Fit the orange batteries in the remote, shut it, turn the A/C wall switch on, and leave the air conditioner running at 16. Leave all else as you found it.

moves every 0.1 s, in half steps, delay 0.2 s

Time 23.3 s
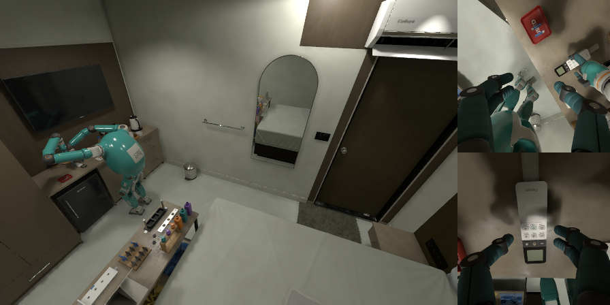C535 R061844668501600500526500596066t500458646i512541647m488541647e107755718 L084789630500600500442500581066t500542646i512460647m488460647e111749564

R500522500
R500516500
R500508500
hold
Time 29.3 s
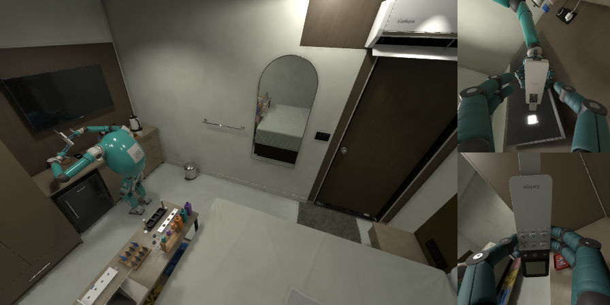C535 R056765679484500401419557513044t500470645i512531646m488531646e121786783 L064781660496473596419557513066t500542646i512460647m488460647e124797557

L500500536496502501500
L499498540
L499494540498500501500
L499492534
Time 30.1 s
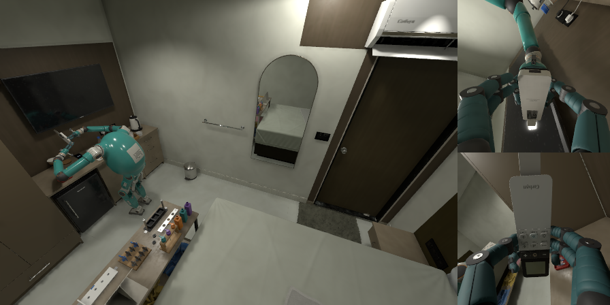C535 R056765679484500401419557513044t500470645i512531646m488531646e121786783 L064779674497476597419557512066t500542646i512460647m488460647e117798563

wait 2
L500500500t500496500i500504500m500504500
Lt500488500i500512500m500512500
Li500512500m500512500
Lt500496500i500502500m500502500
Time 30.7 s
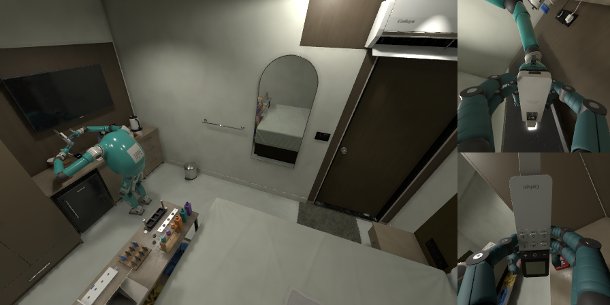C535 R056765679484500401419557513044t500470645i512531646m488531646e121786783 L064779674497476597419557512059t500539646i512463647m488463647e117798563

Lt500492498i500506499m500506499
Lt500482495i500513497m500513497
Lt500472490i500522494m500522494
Lt500473490i500522494m500522494
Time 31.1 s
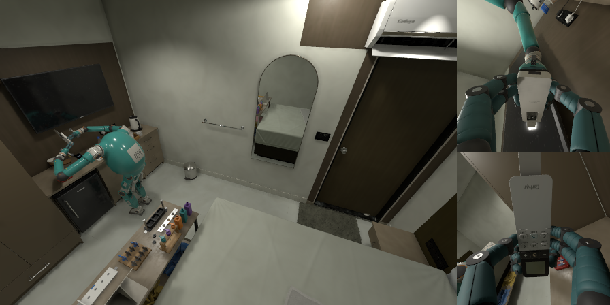C535 R056765679484500401419557513044t500470645i512531646m488530646e121786783 L064779674497476597419557512045t500531645i512469646m488469646e117798564

Lt500472490i500522494m500522494
Lt500474491
Li500521494m500521494
Lt500475492
Lt500476492i500520495m500520495
Rt500521494i500483496m500483496
Rt500514499i500489499m500489499
Rt500495505i500508504m500508504
Rt500470505i500527504m500528504
Rt500458500i500533502m500535501
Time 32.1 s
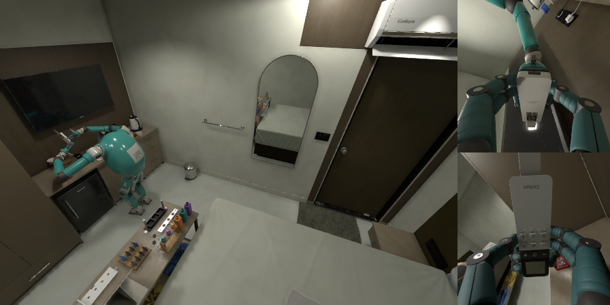C535 R056765679484500401419557513046t500469647i512532648m488532648e121786783 L064779674497476597419557512044t500531645i512470646m488470646e117798564

Ri500535497m500535497
Rt500479495
Rm500511497
hold
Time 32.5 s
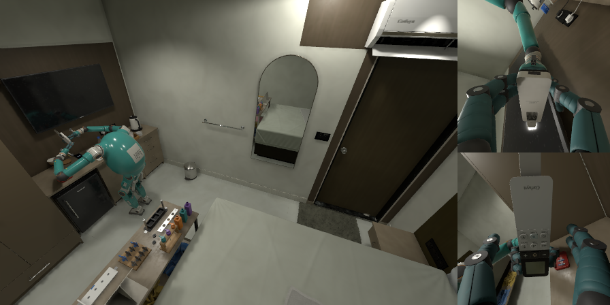C535 R056765679484500401419557513124t500429647i512569648m488570648e121786783 L064780674497476597419557512044t500531645i512470646m488470646e117798563

R501500502t500503499i500498499m500497499
R501500521t500511499i500489499m500489499
R501500544t500511500m500489500e516512516
R503504563504500499500t500511500i500489500m500489500e523512524
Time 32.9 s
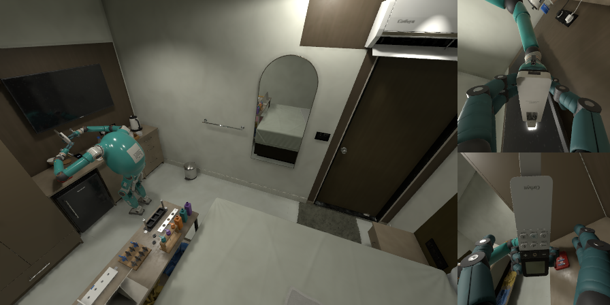C535 R056765681484500401419557513122t500430646i512569647m488569647e122786784 L064780674497476597419557512044t500531645i512470646m488470646e117798563

R505512568512502498500t500508500i500489500m500489500e527496535
R513522550523506498500i500488500m500489500
R521528529531508498500t500505500i500489500m500489500 L499502498498500501500
R523532517535508496500t500505500i500489499m500489499 L496504495495502504500
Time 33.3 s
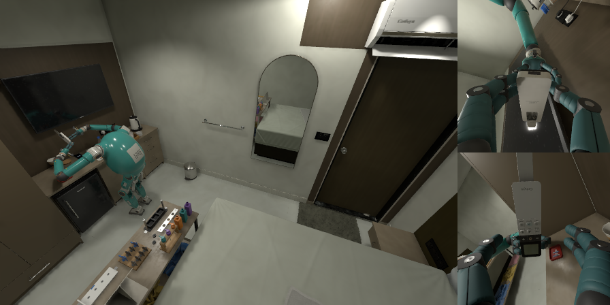C535 R057768694482509402420557520096t500442646i512554647m488555647e128785791 L064780674497476597419557512044t500531645i512470646m488470646e117798564

R522534516535508496500t500507500i500488494m500489495 L495512493491504505500
R522536516537510496500t500508499i500488489m500488490 L493518492488506508500
R522536516537510496500t500509499i500487485m500487485 L490522489484508510500
R522534516534508494500t500509496i500489489m500489488 L489522487482510510500
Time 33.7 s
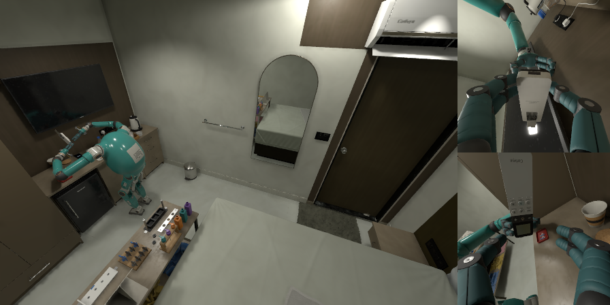C535 R062776697475535410424550540074t500449646i512539642m488540642e132772798 L063782672501482598417554511044t500531645i512470646m488470646e116795563

R524534513536508494500t500509493i500489494m500489493 L489524487481508511500
R524536513537510496500t500509489i500490498m500490497 L489524487481508513500
R524536513537508496500t500512487i500487499m500488499 L489524487483508512500
R525538512535500496500t500511491m500489500e498462494 L490524489482508510500t500477493
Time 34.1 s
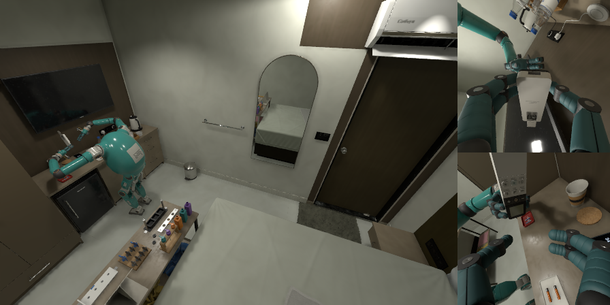C535 R068786701471562427430538560046t500462637i512525631m488525631e134761800 L060789669509498600412548509044t500531645i512470646m488470646e113789564

R529540511533494497500t500509495i500495500m500495500 L490524489482508510500
R533544510531486498500t500506498i500497500m500496500 L490522489482510510500
R536548506530478496500t500505499 L490522489482510510500
R536550506530476496500t500508500m500498500 L490524489481508513500
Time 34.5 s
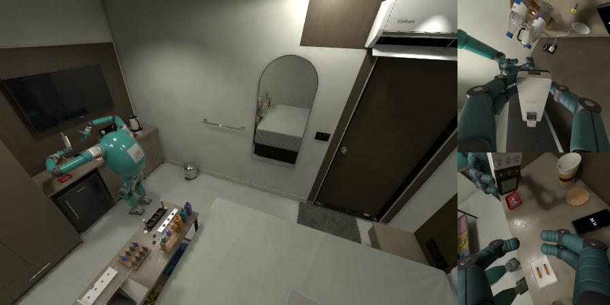C535 R074794704475577441427525564028t500472630i512517631m488518631e133755798 L059794666515510598410542509044t500531645i512470646m488470646e110786565

R536550506528478496500i500499500 L489524487481508513500
R538548506528478496500t500506500 L489524487482508510500
R536548506530476496500t500505500 L490522489482508510500
R536548506530476496500t500502499i500498499m500498499 L490524489482508510500
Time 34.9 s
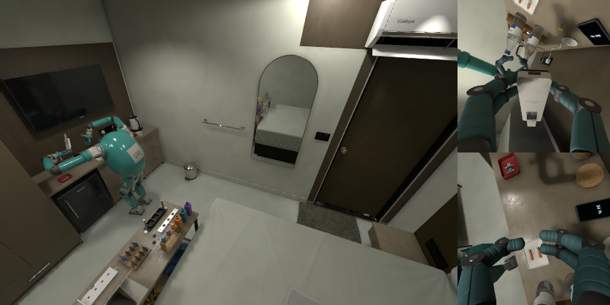C535 R082806706486589456417514555019t500480630i512516630m488516631e130755795 L056799663520525595407536510044t500531645i512470646m488470646e107782568

R536548506528478496500t500502500i500499500m500499500 L490524489483508512500
R538550506528478496500t500502499i500498499m500498499e476498472 L492524490483510512500
R538550506530478496500t500501500i500501500m500501500e475494471 L490522489481508511500
R536550506530478496500 L490524489481508511500
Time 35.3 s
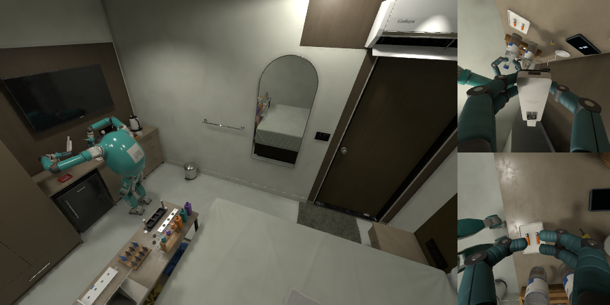C535 R091817708495597476409506541015t500483629i512515630m488515630e125755790 L054805661523539589405529512044t500531645i512470646m488470646e104780570

R535548505528478496500i500501501m500501501 L490522489483508512500
R531540504523482498500 L492526488482508510500
R522526503516482499500 L494524487482508510500
R511514502508466499500 L496524489482508510500
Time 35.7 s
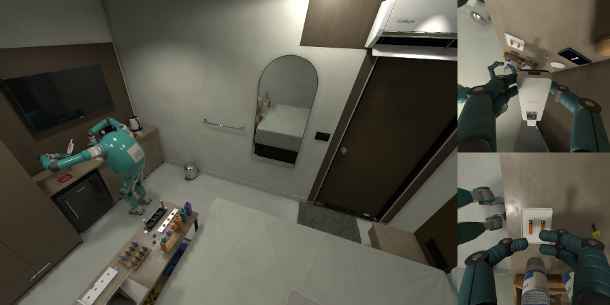C535 R098827709499600496404500527015t500483629i512516631m488516631e119757783 L052811658525553581404523514044t500531645i512470646m488470646e101777573

R503504501502446499500 L502524489482510510500
R500500500500426500500 L508522487483510512500
R500500500500412500500 L512522485483508512500
R500500500500408500500e499498498 L514524487482508510500
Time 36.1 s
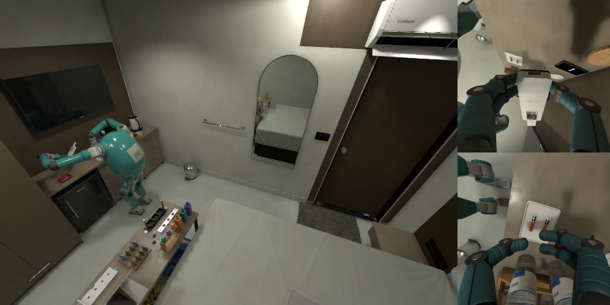C535 R100829710500600500402500479015t500483629i512516631m488516631e118758782 L053817654525567570403516519044t500531645i512470646m488470646e100775574

R500500500500406500500 L514524487482508510500
R500500500500404500500 L514524487481508511500
R500500500500404500500 L514522487481508513500
R500500500500404500500e499498498 L514522487483508512500
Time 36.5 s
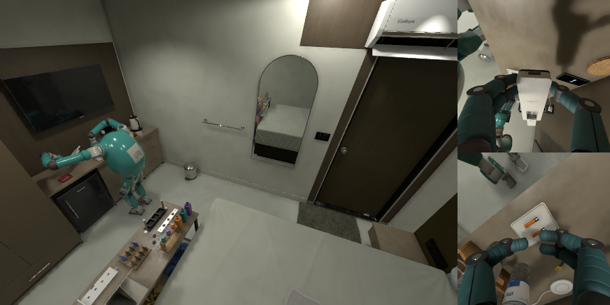C535 R100829710500600500433500425015t500483629i512516631m488516631e118758782 L055822651523577560403511523044t500531645i512470646m488470646e101773573

R500500500500404500500 L516524486482508510500
R500500500500406500500 L514524487482510510500
R500500500500406500500 L514524487482510510500
R500500500500404500500 L514524487482508510500
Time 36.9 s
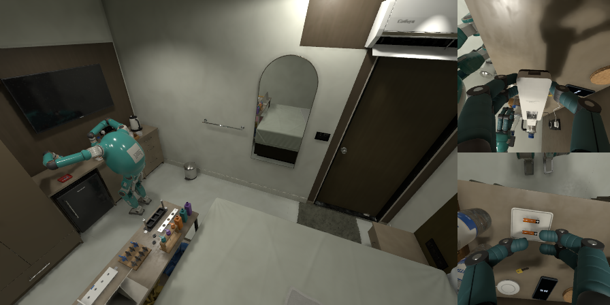C535 R100829710500600500500500400015t500483629i512516631m488516631e118758782 L059828648520586547404506528044t500531645i512470646m488470646e102771571

R500500500500406500500e499496496 L514524487482508510500
R500500500502418499500 L515524488482508510500
R500500500500436500500 L515526488484508510500
R500510500500458500500 L513528494488506508500
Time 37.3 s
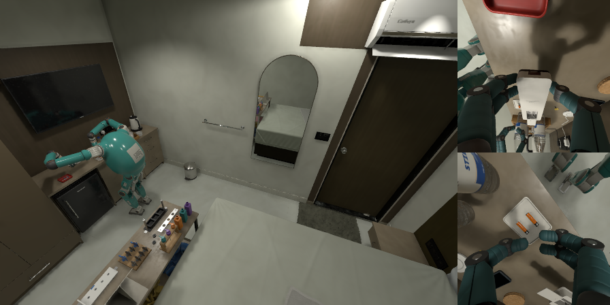C535 R100829710500600500563500422015t500483629i512516631m488516631e118758782 L062833645515593534406503534044t500531645i512470646m488470646e102769571

R500522500501476502500 L509530501491504505500
R502536499503480503500 L507532508494502502500
R502544499503476503500 L505534513
R502548499501472504500 L503532514
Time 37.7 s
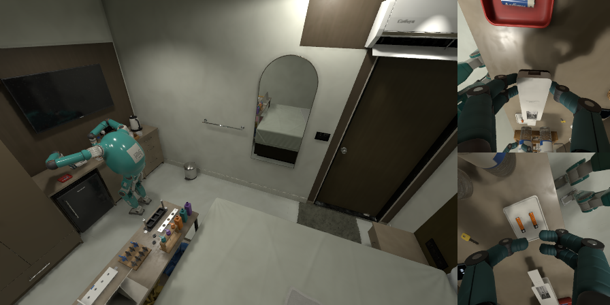C535 R100834710499600501580502441015t500483629i512516631m488516631e117761781 L064840644512596526407501537044t500531645i512470646m488470647e102771572

R500548500501474504500 L503528514
R500538500501480504500 L501520510
R500526500501486502500 L500514506
R502512499501492502500
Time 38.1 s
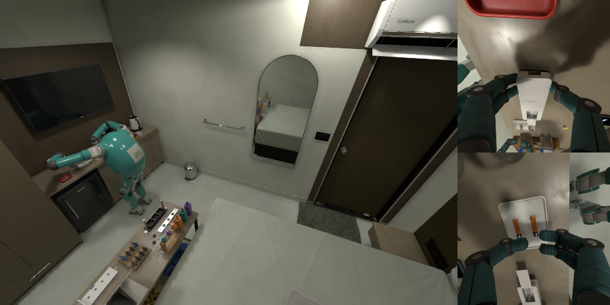C535 R100844710496600502590505457015t500483629i512516631m488516631e116767780 L064846647512596526407501537044t500531645i512470646m488470647e100774574

R500504500
L500500500
R500500500
hold
L500504500
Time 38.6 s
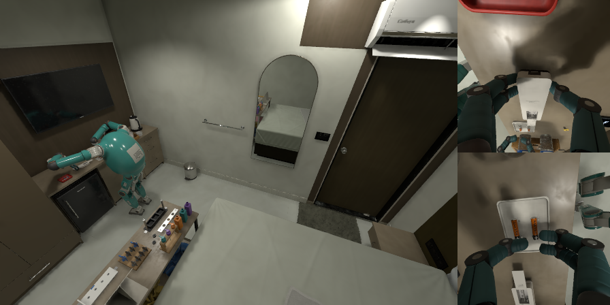C535 R100846710495600502592505460015t500483629i512516631m488516631e116768780 L064847648512596526407501537044t500531645i512470646m488470647e100775574

L500508500
L500510500
L500510500
L500510500
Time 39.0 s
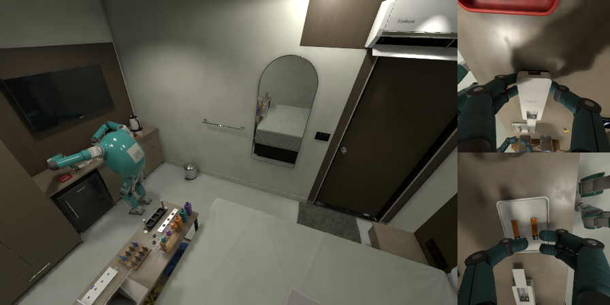C535 R100845710495600502591505460015t500483629i512516631m488516631e116768780 L064849648512596526407501537044t500531645i512470646m488470647e100776574

L500510500
L500510500
L500510500
L500500500
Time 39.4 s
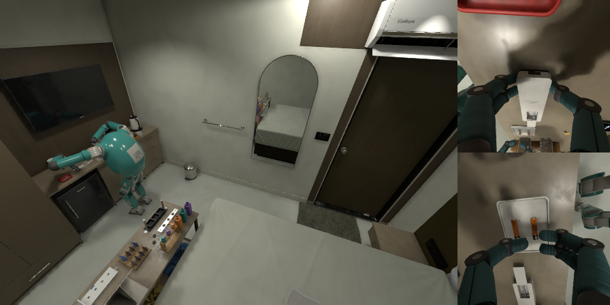C535 R100845710495600502591506460015t500483629i512516631m488516631e116768780 L064851648512596526407501537044t500531645i512470646m488470646e100777575

hold
hold
hold
hold
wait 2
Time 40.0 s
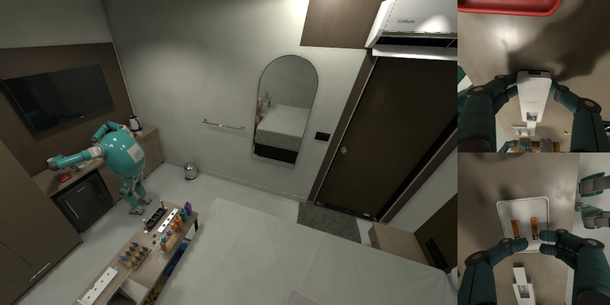C535 R100845710495600502591505460015t500483629i512516631m488516631e116768780 L064851648512596526407501537044t500531645i512470646m488470646e100777575

R500504500
R500508500500498500500
R502510499500496500500
R501510497 Lt500478494i500519495
R501510497500498500500
R502510499500498500500
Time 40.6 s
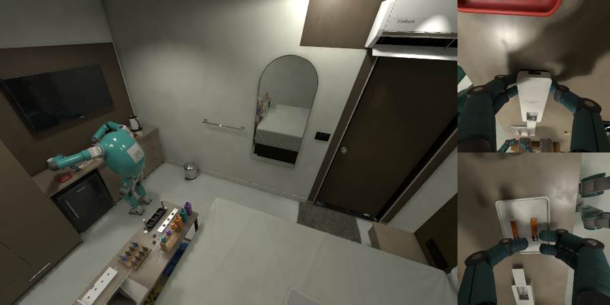C535 R100847710495600502592505462015t500483629i512516631m488516631e116769780 L064851648512596526407501537044t500531645i512470646m488470646e100777575

R500512500
R500512500
R500510500 Lm500518495
R500510500
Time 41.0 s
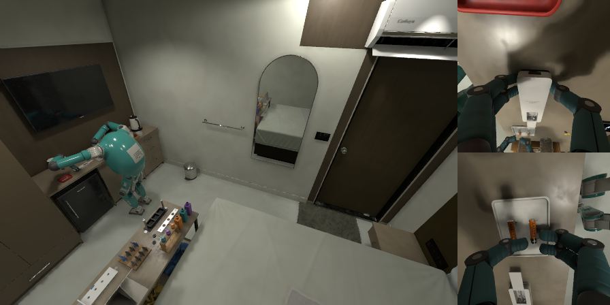C535 R100850709495600502593505462015t500483629i512516631m488516631e116770779 L064851648512596526407501537044t500531645i512470646m488470646e100777574

R500512500 Li500518495
R500512500
R500510500
R500510500
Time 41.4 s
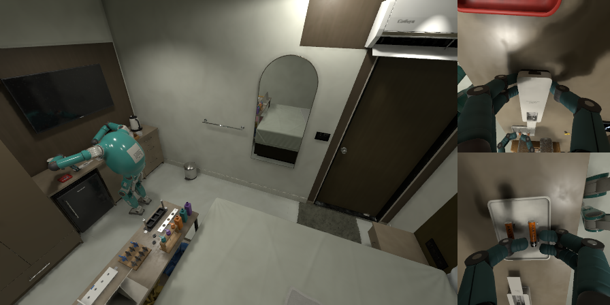C535 R100852709495600502593505462015t500483629i512516631m488516631e116772779 L064851648512596526407501537044t500531645i512470646m488470646e100777574

R500510500
R500500500
hold
hold
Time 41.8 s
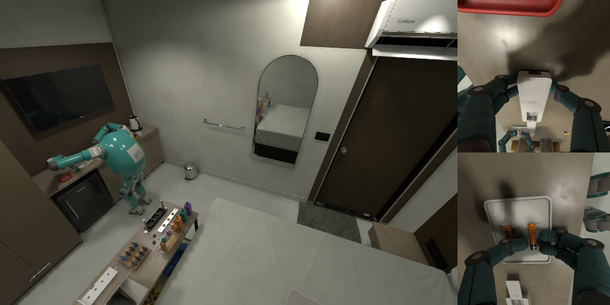C535 R100853709495600502592506462015t500483629i512515630m488515630e116773779 L064851648512596526407501537044t500531645i512470646m488470646e100777575

hold
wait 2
Rt500502501i500498500m500498500
Rt500505501i500495500m500495500
Rt500505500m500495500
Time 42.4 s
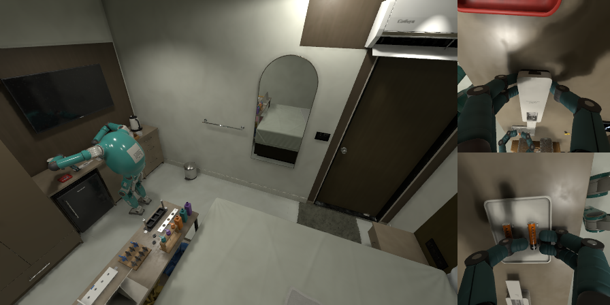C535 R100853709495600502593505462015t500484629i512515631m488515631e116773779 L064851648512596526407501537044t500531645i512470646m488470646e100777574

Rt500505500i500495500m500495500
Rt500504500i500495500m500495500
Rt500498500i500495500m500495500
Rt500500499i500499499m500499499
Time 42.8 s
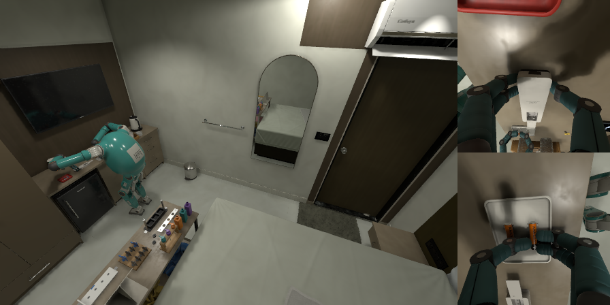C535 R100853709495600502592506462005t500489630i512510631m488510631e116773779 L064851648512596526407501537044t500531645i512470646m488470646e100777574

Rt500503497i500499498m500498498
Rm500500498
Rt500505498i500498499m500498499
Rt500504498
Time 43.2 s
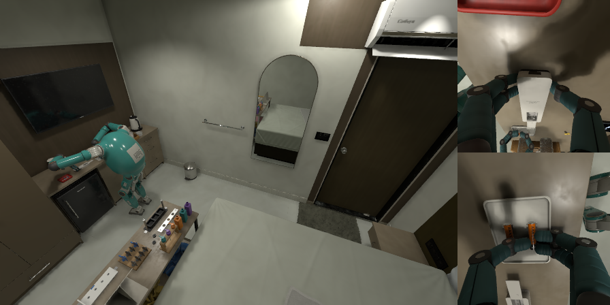C535 R100853709495600502592506462005t500488629i512509630m488509630e116773779 L064851648512596526407501537044t500531645i512470646m488470646e100777574

hold
hold
R497490499498500501500
R496478495
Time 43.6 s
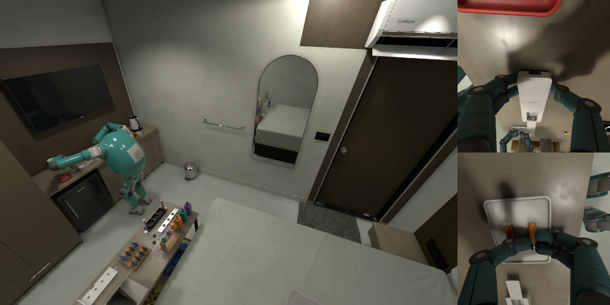C535 R100853709495600502593506462005t500488629i512510631m488510631e116773779 L064851648512596526407501537044t500531645i512470646m488470646e100777574

R492464490494498502500
R488454485492498501500
R481458475492500501500
R470468462490500501500
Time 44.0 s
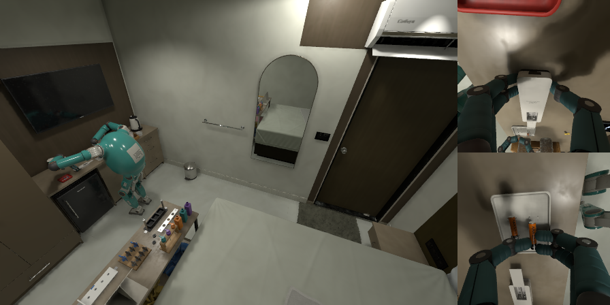C535 R098846707494600498593505463004t500488629i512510631m488510631e116769780 L064851648512596526407501537044t500531645i512470646m488470646e100777574

R458482447488498502500
R448494436487498505500
R445500428487498505500
R445502426486500503500
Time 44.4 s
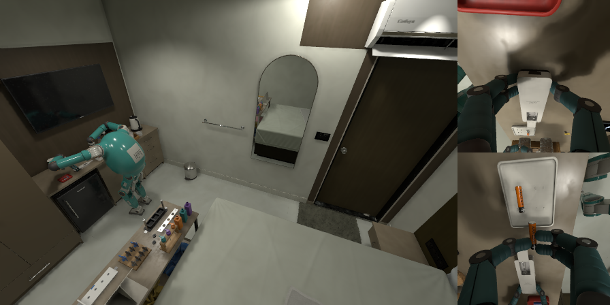C535 R090841696492599489593503464004t500488629i512510631m488510631e113769774 L064851648512596526407501537044t500531645i512470646m488470646e100777574

R446502430484500503500
R447504434485498505500e484514453
R454512442489498504500
R462516452491498503500
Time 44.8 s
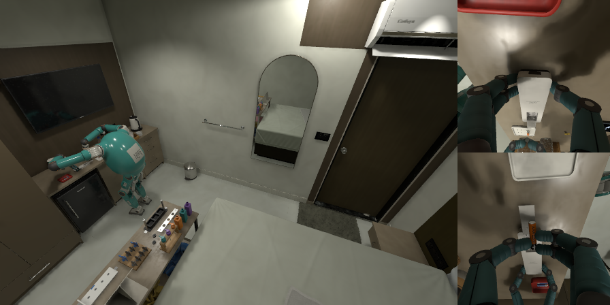C535 R078842680490597479593501464004t500488629i512510631m488510631e108773762 L064851648512596526407501537044t500531645i512470646m488470646e100777575

R474516467492500503500
R485512482494500502500
R493506492
hold
